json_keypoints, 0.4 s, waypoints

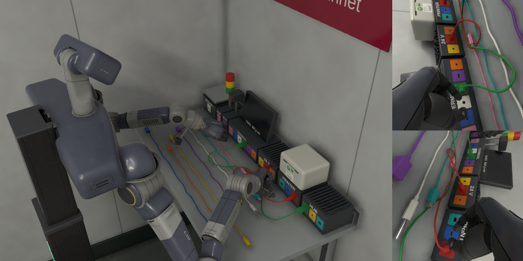R 564 -199 75, 66 -30 -69, 42 91 1, 5, tips 15 32 124, 16 61 125, 7 43 74, -10 41 65, -22 40 59. L 602 162 80, 67 24 -71, -34 94 -1, 5, tips 15 -32 124, 15 -62 125, 7 -44 74, -10 -40 66, -21 -39 59. Base. Camera -183 -990 1091, 41 71 -57, 85 -52 -5
{"right": {"points": [484.8, -162.8, 157.8, 558.6, -210.2, 74.9, 569.2, -187.5, 75.1], "thumb": [15.2, 32.0, 124.0], "index": [15.7, 60.6, 125.1], "middle": [6.6, 43.4, 74.0], "ring": [-9.6, 41.0, 64.7], "little": [-21.7, 39.9, 58.7]}, "left": {"points": [522.2, 134.1, 164.9, 597.9, 174.4, 79.9, 606.7, 150.5, 80.2], "thumb": [15.0, -32.2, 124.4], "index": [15.3, -61.7, 125.3], "middle": [6.6, -43.6, 74.3], "ring": [-9.9, -40.3, 65.9], "little": [-21.1, -39.1, 59.5]}, "base": [0.0, 0.0, 0.000]}

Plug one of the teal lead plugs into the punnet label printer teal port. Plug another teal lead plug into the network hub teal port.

{"right": {"points": [506.1, -99.3, 156.0, 551.0, -173.9, 72.5, 570.6, -158.2, 72.8], "thumb": [15.3, 32.5, 124.1], "index": [15.5, 60.2, 125.5], "middle": [6.6, 43.4, 73.7], "ring": [-9.6, 40.0, 65.7], "little": [-20.8, 38.9, 59.6]}, "left": {"points": [545.0, 194.7, 160.8, 598.7, 261.7, 76.1, 616.1, 243.3, 76.3], "thumb": [15.0, -32.5, 124.7], "index": [15.6, -61.9, 125.6], "middle": [6.6, -43.7, 73.7], "ring": [-9.9, -40.5, 65.3], "little": [-20.9, -39.1, 59.5]}, "base": [0.1, 0.0, 0.000]}
